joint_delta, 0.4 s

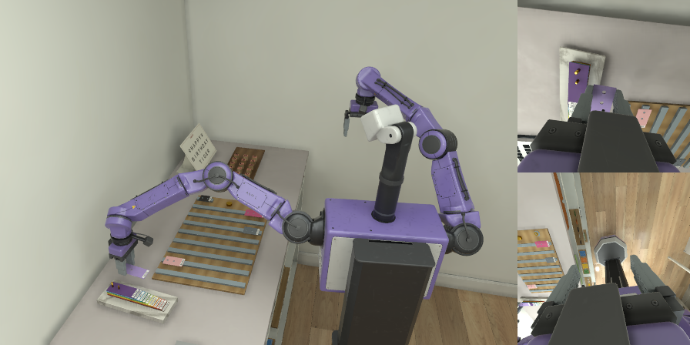R joints 146 -11 47 44 30 -131 89, 489 30 1268, 0 0 -100, 0 -100 0, 94. L joints 145 56 -95 66 67 -76 -15, 41 814 943, 2 6 -100, 98 -21 0, 39. Torso joints 730. Base. Camera -972 280 1998, 84 7 -54, 9 -100 1

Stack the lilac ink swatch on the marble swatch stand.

R499500499499500499499500 L566604406374530462487494 B500500500
